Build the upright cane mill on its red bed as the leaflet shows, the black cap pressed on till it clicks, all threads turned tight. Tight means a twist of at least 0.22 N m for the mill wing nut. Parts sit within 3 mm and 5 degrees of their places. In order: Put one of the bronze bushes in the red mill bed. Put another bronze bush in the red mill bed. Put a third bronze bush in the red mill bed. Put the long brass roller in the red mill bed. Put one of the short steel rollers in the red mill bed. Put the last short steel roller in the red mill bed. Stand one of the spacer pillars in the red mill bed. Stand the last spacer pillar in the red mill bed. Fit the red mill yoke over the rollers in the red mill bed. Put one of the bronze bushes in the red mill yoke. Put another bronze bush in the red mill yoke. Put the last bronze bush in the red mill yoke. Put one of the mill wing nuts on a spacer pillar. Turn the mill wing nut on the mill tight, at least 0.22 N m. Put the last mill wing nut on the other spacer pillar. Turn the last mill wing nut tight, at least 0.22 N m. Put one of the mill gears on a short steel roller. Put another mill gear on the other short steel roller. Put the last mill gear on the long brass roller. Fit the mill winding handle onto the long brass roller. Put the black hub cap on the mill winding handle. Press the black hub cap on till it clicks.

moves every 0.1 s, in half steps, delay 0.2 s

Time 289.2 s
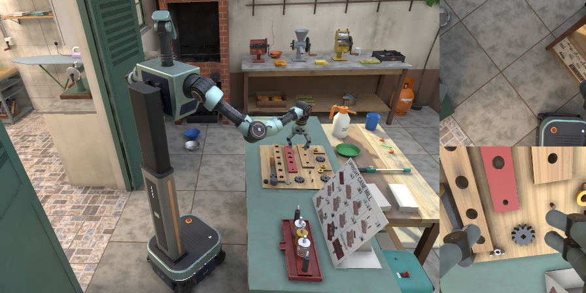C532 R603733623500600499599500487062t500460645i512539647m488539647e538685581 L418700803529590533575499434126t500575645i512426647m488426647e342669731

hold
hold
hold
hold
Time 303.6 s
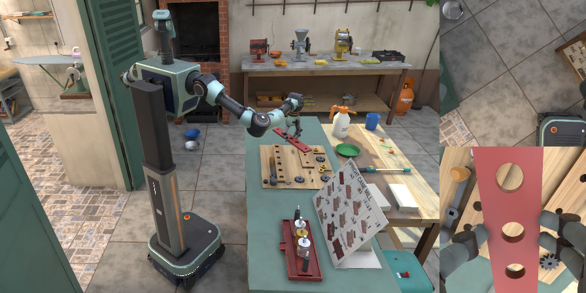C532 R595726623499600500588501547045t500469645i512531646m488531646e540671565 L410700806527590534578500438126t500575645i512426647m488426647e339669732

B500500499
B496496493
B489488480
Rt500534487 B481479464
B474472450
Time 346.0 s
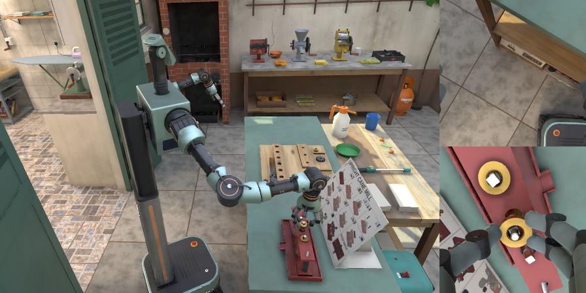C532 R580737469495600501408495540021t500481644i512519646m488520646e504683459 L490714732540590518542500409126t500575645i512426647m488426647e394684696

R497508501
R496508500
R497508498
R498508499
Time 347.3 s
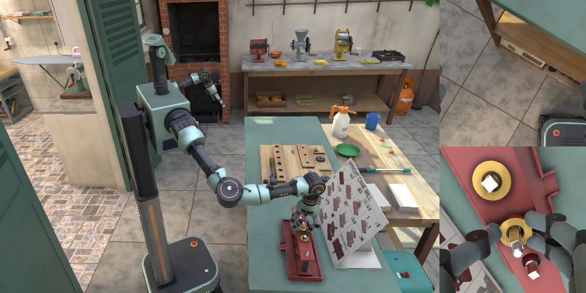C532 R580743470495600501408495540021t500481644i512519646m488520646e503686461 L490714732540590518542500409126t500575645i512426647m488426647e394684696

Rt500499500i500501500m500501500
Rt500498500i500502500m500502500
Rt500497500i500503500m500503500
Rt500497500i500503500m500503500
Rt500497500i500503500m500503500
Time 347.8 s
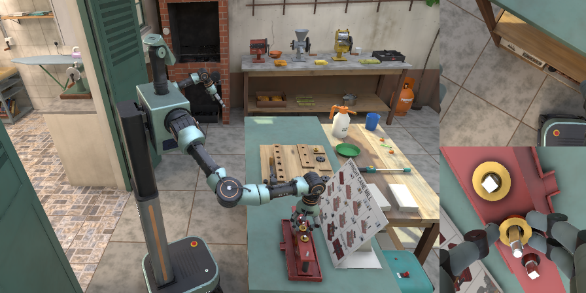C532 R580743469495600501408495540026t500479645i512521646m488522646e503686461 L490714732540590518542500409126t500575645i512426647m488426647e394684696

Rt500497500m500501500
Ri500501500
Rt500498500
hold
hold
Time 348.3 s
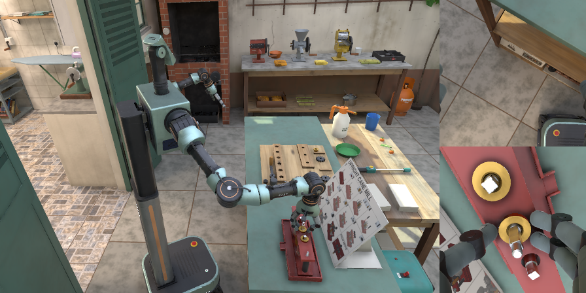C532 R580743469495600501408495540032t500476644i512524646m488525646e503686461 L490714732540590518542500409126t500575645i512426647m488426647e394684696

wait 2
R500500500
hold
Rt500499500
hold
Ri500501500m500501500
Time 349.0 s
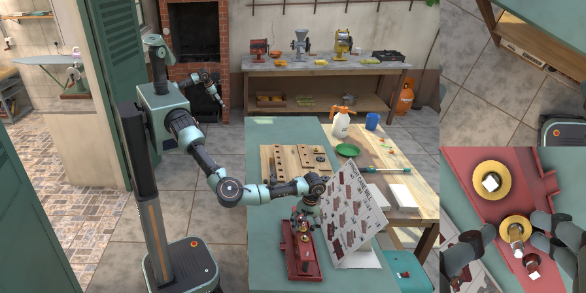C532 R580743469495600501408495540033t500475644i512524646m488525646e504686461 L490714732540590518542500409126t500575645i512426647m488426647e394684696

hold
R497494501t500499501
R497488501
R498472499t500499501
R498452499t500498500i500502500m500502500
R498430499499506497500t500498500
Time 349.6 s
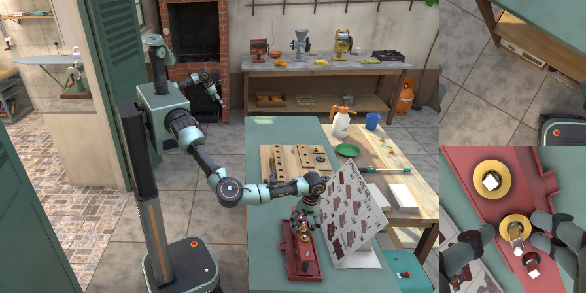C532 R580742470495600501408495540034t500474645i512525646m488526646e504686461 L490714732540590518542500409126t500575645i512426647m488426647e394684696

R503418499498512496500
R518426502498520496500
R534442502499526494500
R541468502499524494500
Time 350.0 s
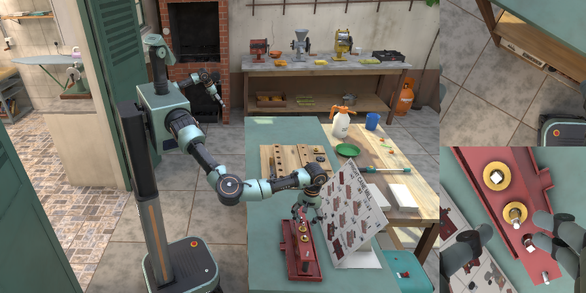C532 R581730469497600500410497544038t500472645i512527647m488527646e504679458 L490714732540590518542500409126t500575645i512426647m488426647e394684696

R537486502499518497500
R519496503499510497500
hold
hold
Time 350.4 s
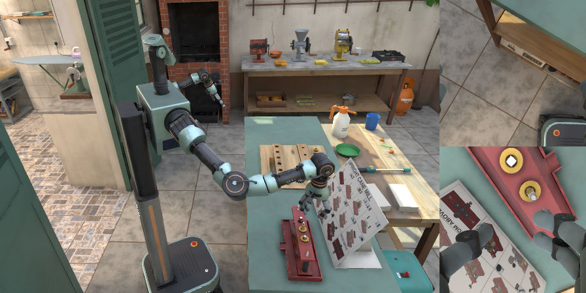C532 R590722470500600500419500558038t500472645i512527647m488527646e512682466 L490714732540590518542500409126t500575645i512426647m488426647e394684696

hold
hold
R500500500
B502501502
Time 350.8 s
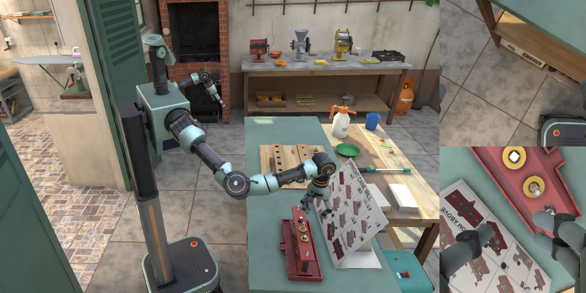C532 R590722470501600499419501559038t500472645i512527647m488527646e512682466 L490714732540590518542500409126t500575645i512426647m488426647e394684696

B508505509
B518510518
B528516529
R503496511499500502500 B537521538
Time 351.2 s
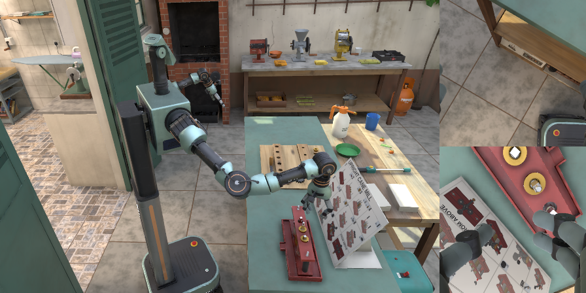C532 R592722474501600500418501558038t500472645i512527647m488527646e517682471 L488713734540590519544500410126t500575645i512426647m488426647e393684699

B544526545
B551530552
R496498502 B554532557
B557534561
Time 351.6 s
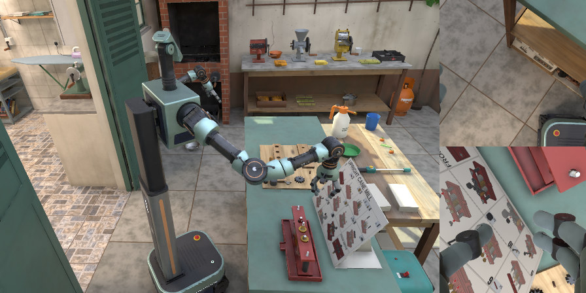C532 R609722504500600500413500549038t500472645i512527647m488527646e533682493 L480714753538590523552500415126t500575645i512426647m488426647e390684707

B558536562
B560538564
B557536561
B556534560
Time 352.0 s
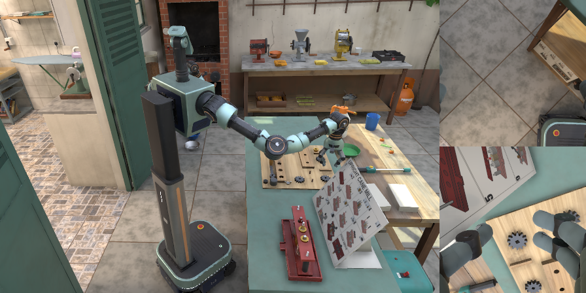C532 R634722569500600500405500532038t500472645i512527647m488527646e563682549 L459714788532590530568500426126t500575645i512426647m488426647e377684728

B552531555
B546527549
B539523542
B531518534
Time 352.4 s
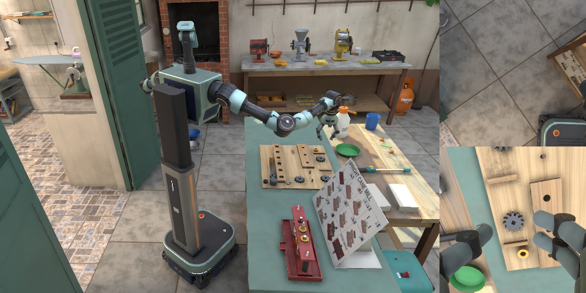C532 R644722628500600499401500516038t500472645i512527647m488527646e577682593 L435715815527590534579499439126t500575645i512426647m488426647e364683740

B522513523
B513507513
hold
R501500491
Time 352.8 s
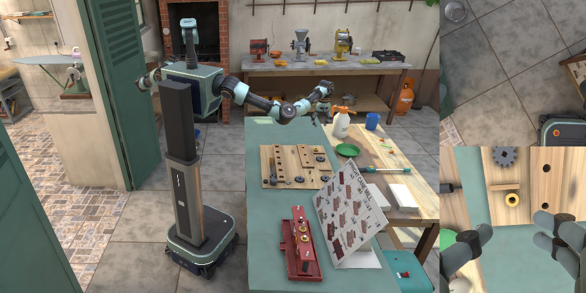C532 R644722659500600499400501507038t500472645i512527647m488527646e581682614 L420715827524590536584499446126t500575645i512426647m488426647e357683745

hold
hold
hold
hold
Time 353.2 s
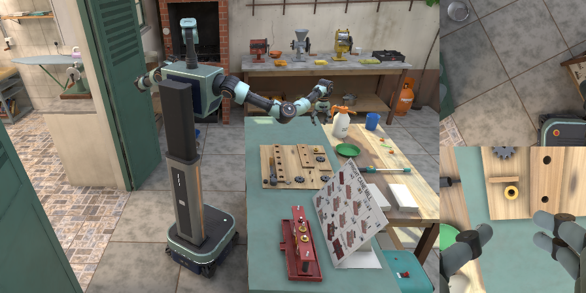C532 R645722658500600500400500506038t500472645i512527647m488527646e581682614 L420714826524590537584500446126t500575645i512426647m488426647e358684745

hold
hold
hold
hold
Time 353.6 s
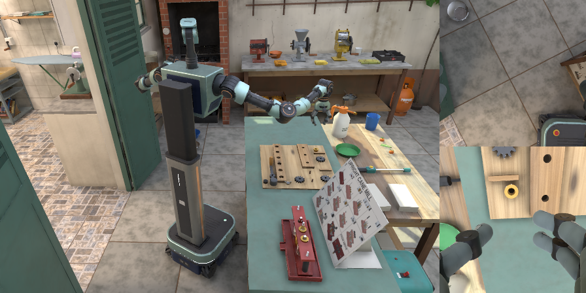C532 R645722660500600500400500506038t500472645i512527647m488527646e581682615 L420714827524590537584500446126t500575645i512426647m488426647e358684745

R503526499
R505556503
R505586503
R503602502
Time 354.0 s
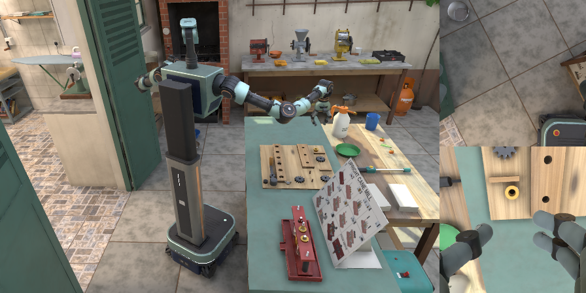C532 R645725659500600500400500506038t500472645i512527647m488527646e581684616 L420714827524590537584500446126t500575645i512426647m488426647e358684745

R501612498
R499612497
R499598497
R498578499
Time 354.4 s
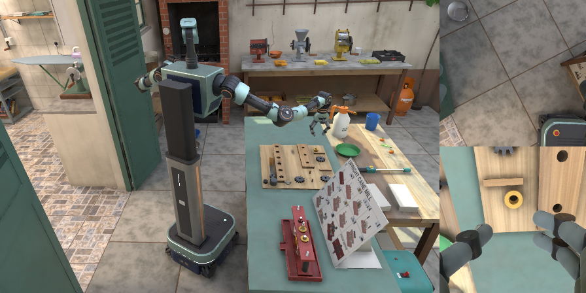C532 R646747660500600500400500506038t500472645i512527647m488527646e577692620 L420714827524590537584500446126t500575645i512426647m488426647e358684745

R498546499
R498516499
hold
hold
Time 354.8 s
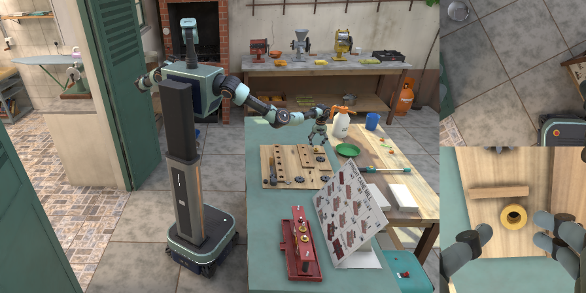C532 R646761660500600500400500506038t500472645i512527647m488527646e576695624 L420714827524590537584500446126t500575645i512426647m488426647e358684745

hold
hold
R500496500
hold
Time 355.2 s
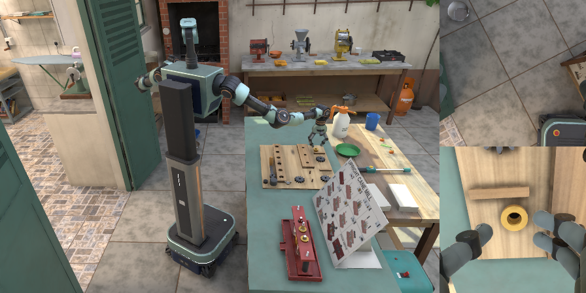C532 R646761660500600500400500506038t500472645i512527647m488527646e576695624 L420714827524590537584500446126t500575645i512426647m488426647e358684745

hold
hold
R497518498502500501500
R497536498
R496540500
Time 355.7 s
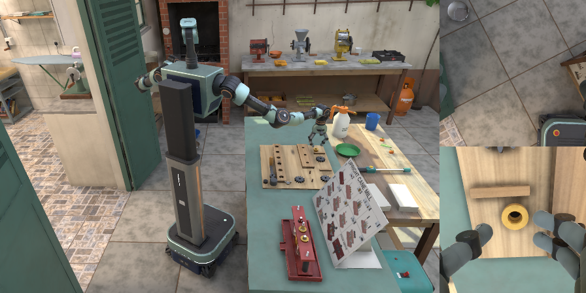C532 R647761660500600500400500506038t500472645i512527647m488527646e576695624 L420714827524590537584500446126t500575645i512426647m488426647e358684745

R498530499
R498514499
hold
R498498499500500500500
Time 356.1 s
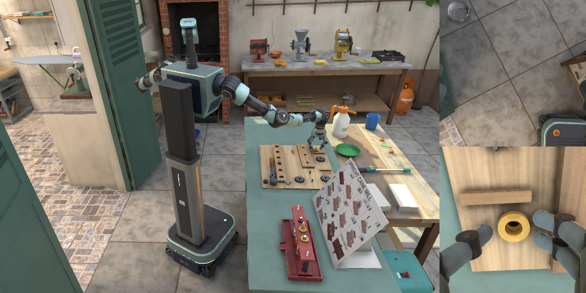C532 R646768660500600500400500506038t500472645i512527647m488527646e575696627 L420714827524590537584500446126t500575645i512426647m488426647e358684745

Rt500508500i500492500m500492500
Rt500512500i500488500m500488500
Rm500488500
Rt500507497i500495498m500495498
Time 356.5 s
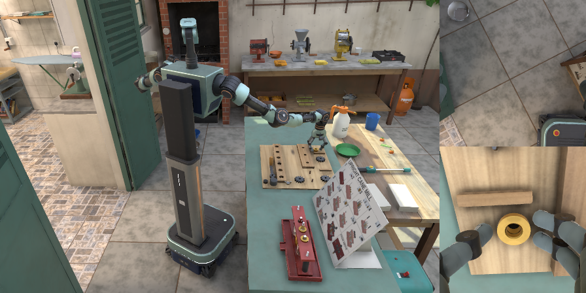C532 R646769660500600500400500506032t500475645i512524647m488525647e575696628 L420714827524590537584500446126t500575645i512426647m488426647e358684745

Rt500519491i500486494m500488495
Rt500530484i500477489m500479490
Rt500530484i500475489m500478490
Ri500475489m500477490
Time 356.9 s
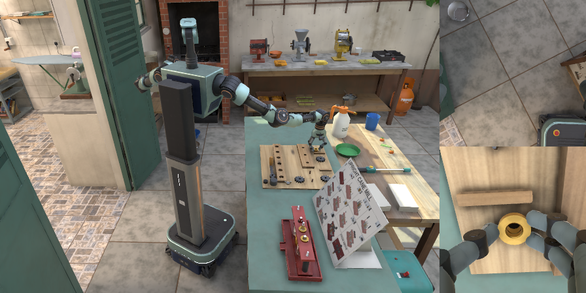C532 R646769660500600500400500506023t500480645i512521646m488519646e575696628 L420714827524590537584500446126t500575645i512426647m488426647e358684745

Rt500530484i500473489m500475490
Ri500473488
Rm500475489
R499482497500498500500
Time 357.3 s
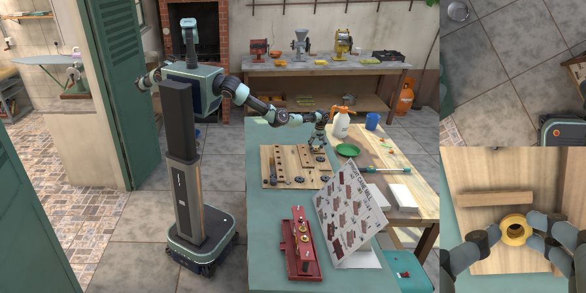C532 R646769660500600500400500506021t500481644i512520646m488519646e575696628 L420714827524590537584500446126t500575645i512426647m488426647e358684745

R499454497500494500500
R498426499500488500500
R496404502499480502500
R497392505498472503500
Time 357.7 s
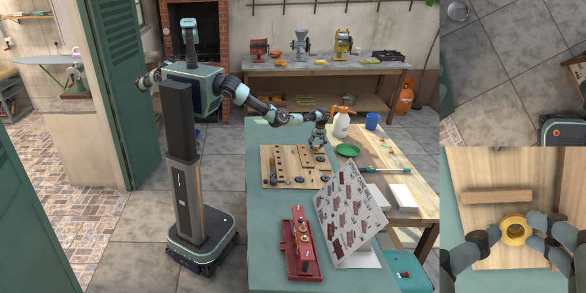C532 R646763660500600500400500504021t500481644i512520646m488519646e576695624 L420714827524590537584500446126t500575645i512426647m488426647e358684745

R496388510498470503500
R491388518498472503500
R488394530500472504500
R485414538500474504500
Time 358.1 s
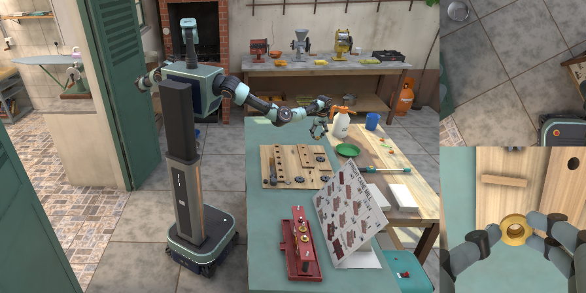C532 R646742662498600498401498484021t500481644i512520646m488519646e579689622 L420714827524590537584500446126t500575645i512426647m488426647e358684745

R482446543499480502500
R484470537499486502500
R491490518
hold
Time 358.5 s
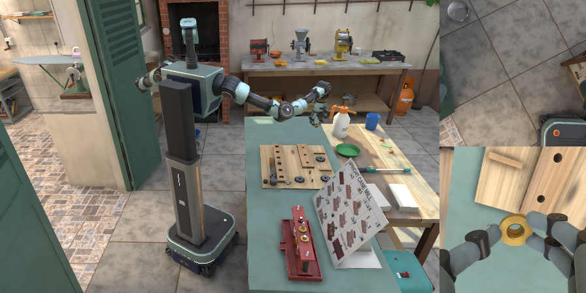C532 R643726670497600497405496468021t500481644i512520646m488519646e581687629 L420714827524590537584500446126t500575645i512426647m488426647e358684745

hold
hold
hold
hold
